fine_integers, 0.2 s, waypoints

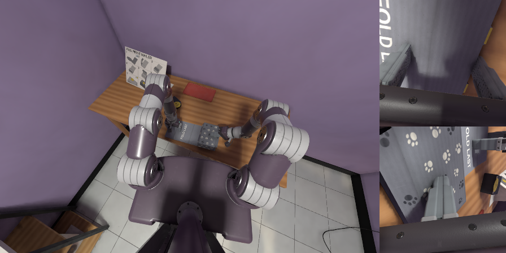R 393 -93 798, 11 76 -64, 8 63 77, 0. L 434 194 736, 0 1 -100, 14 99 1, 91. Base. Camera 4 9 1595, 47 7 -88, 15 -99 0
39260,-9334,79810,1911,27795,13033,0,43446,19412,73553,-2275,-31313,-149,9087,0,0,0

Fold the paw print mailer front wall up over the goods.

39249,-8933,79184,1945,27873,12959,1,43321,18699,73734,-2210,-31244,-1305,9032,0,0,0
